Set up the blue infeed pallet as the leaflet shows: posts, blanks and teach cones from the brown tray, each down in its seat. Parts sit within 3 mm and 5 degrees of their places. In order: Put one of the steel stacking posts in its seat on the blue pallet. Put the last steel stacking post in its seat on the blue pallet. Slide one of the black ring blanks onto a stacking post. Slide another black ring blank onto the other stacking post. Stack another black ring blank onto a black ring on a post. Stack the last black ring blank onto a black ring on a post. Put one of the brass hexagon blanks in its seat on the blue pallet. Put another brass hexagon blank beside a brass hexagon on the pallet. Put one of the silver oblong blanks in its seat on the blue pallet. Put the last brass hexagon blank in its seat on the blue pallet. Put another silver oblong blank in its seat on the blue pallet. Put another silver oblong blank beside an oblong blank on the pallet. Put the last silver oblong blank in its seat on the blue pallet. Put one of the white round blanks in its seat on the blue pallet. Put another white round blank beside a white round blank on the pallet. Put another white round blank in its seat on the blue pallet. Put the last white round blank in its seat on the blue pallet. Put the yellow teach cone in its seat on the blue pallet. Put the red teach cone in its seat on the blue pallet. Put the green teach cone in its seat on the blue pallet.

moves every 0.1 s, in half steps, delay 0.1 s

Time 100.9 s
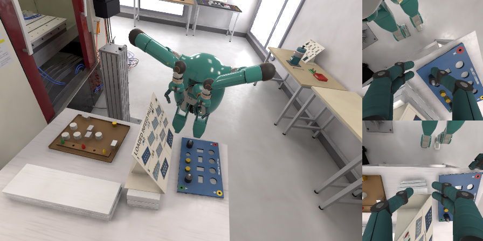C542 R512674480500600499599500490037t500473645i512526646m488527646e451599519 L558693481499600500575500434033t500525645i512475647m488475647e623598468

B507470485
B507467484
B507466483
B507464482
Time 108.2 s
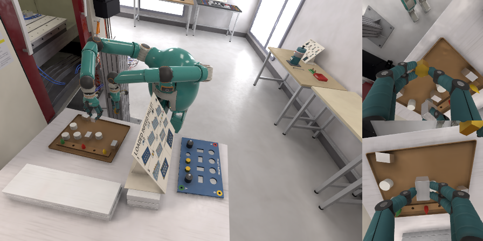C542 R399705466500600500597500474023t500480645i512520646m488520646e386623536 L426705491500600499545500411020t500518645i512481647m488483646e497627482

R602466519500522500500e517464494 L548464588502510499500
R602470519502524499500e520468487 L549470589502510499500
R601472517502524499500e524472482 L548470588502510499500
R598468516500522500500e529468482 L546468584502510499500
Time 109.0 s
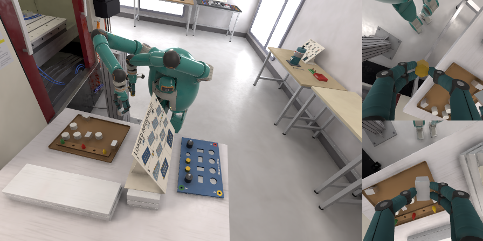C542 R436694472500600500585500448023t500480645i512520646m488520646e395612531 L443694523500600500533500406020t500518645i512481647m488483646e501609486

R506496501500502500500
R500500500 L500500500
hold
hold
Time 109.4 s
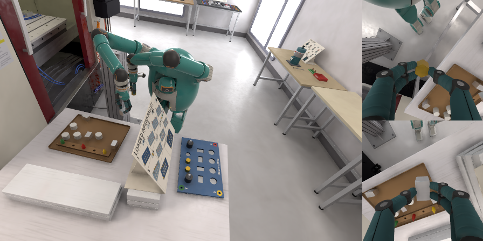C542 R438693472500600500585500447023t500480645i512520646m488520646e396611530 L444693524500600500533500405019t500518645i512481647m488483646e501608486

B495503507
B487510519
B477517532
B469523543
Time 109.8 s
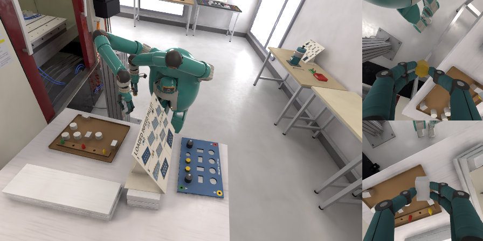C542 R444694471501600500586500450023t500480645i512520646m488520646e399611529 L448694523501600501536500407019t500518645i512481647m488483646e506608487

B463527552
B459530557
B457531560
B458530559
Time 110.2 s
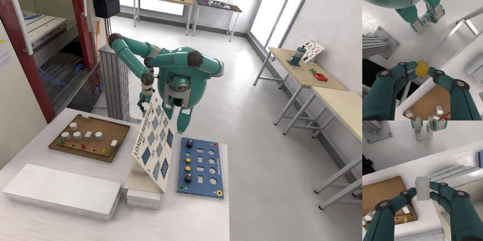C542 R482694474500600500594500466023t500480645i512520646m488520646e429611521 L477694526500600501552501415019t500518645i512481646m488483646e542608501

B462527554
B467524548
B474519537
B483513525
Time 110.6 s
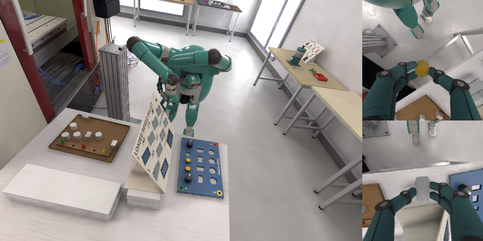C542 R509693480500600500598500479023t500480645i512520646m488520646e447611519 L497693531500600501563501423019t500518645i512481646m488483646e561608513

B493506511
B504502507
B517502513
B530504526
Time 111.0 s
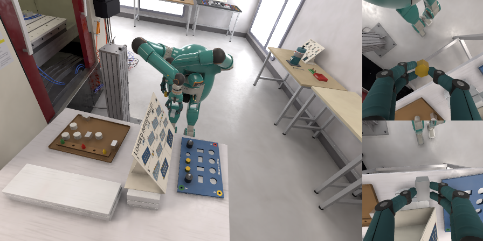C542 R516693480500600499599500483023t500480645i512520646m488520646e455611518 L501693531500600500566500425019t500518645i512481646m488483646e569608518

B541508537
B550511546
B557513552
B561513556
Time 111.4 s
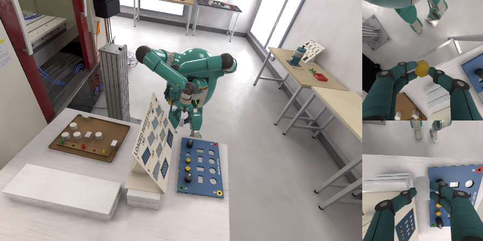C542 R536693454500600500600500497023t500480645i512520646m488520646e470611483 L515693502500600500576500435019t500518645i512481646m488483646e584608499

B561513556
B558512554
B554512549
B546510542
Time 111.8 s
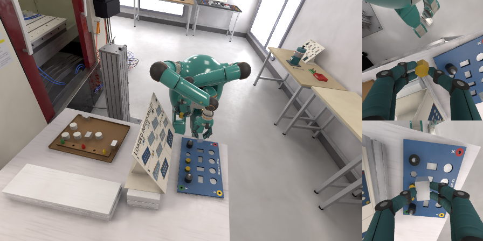C542 R561694431500600500599500512023t500480645i512520646m488520646e489611454 L533694475500600501585501447019t500518645i512481646m488483646e599608484

B536507533
B524504522
B511502510
Rt500514495m500488496
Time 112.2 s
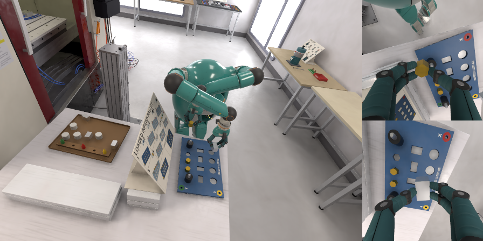C542 R578694418500600500598500520023t500480645i512520646m488520646e506611432 L546694460499600501589501455019t500518645i512481646m488483646e613608474

hold
hold
hold
hold
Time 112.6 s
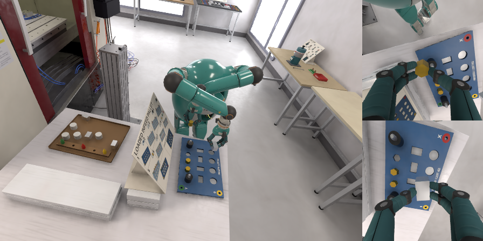C542 R577693420500600500598500520023t500480645i512520646m488520646e507611432 L545693461500600500589500454019t500518645i512481646m488483646e614608474

hold
hold
hold
hold
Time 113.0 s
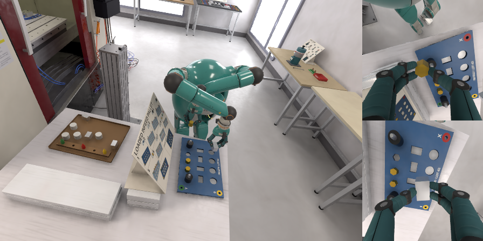C542 R577693419500600500598500520023t500480645i512520646m488520646e507611432 L546693461500600501589500454019t500518645i512481646m488483646e614608473

R494506487500504500500 L501506487500502500500
R487514473500508500500 L502514473
R478526450500512500500 L503526448500506500500
R469536429500518500500 L504536429501508502500
